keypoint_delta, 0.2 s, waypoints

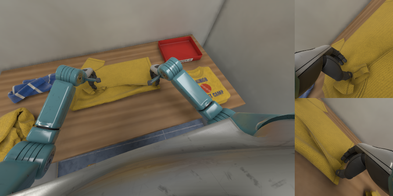R 42 540 408, 0 100 0, -31 0 95, 37, tips 15 21 124, 21 73 125, 4 73 125. L -291 539 386, 1 100 0, 22 0 -98, 37, tips 16 -21 125, 21 -73 126, 4 -72 125. Base. Head -18 61. Camera 564, 0 88 48, 100 0 0

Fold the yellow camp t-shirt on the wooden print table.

R498497505500499503502499495t500500500i500500500m500501500 L498496504501500496499500504t500500500i500500500m500500500 B500500500
